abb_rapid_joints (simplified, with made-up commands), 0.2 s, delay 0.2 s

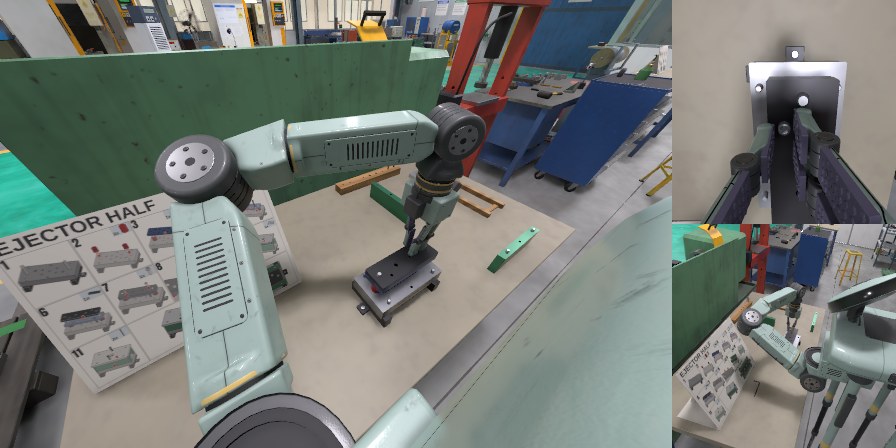R joints 4 113 76 110 63 94 -26, 408 -388 132, 0 0 -100, -100 4 0, 15. Torso joints 618. Base. Camera 224 -48 504, 61 -42 -67, -57 -82 0
MoveAbsJ [4.3,113.2,76.0,110.2,63.3,94.2,-26.2], v10, fine, tool0;
g_MoveTo 14.9;
Set_torso [617.7];
Set_base [0.0,0.0,0.0];

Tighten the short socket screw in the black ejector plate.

MoveAbsJ [4.6,112.1,75.3,110.0,64.1,95.3,-19.3], v30, fine, tool0;
g_MoveTo 8.0;
Set_base [-0.1,0.1,0.0];
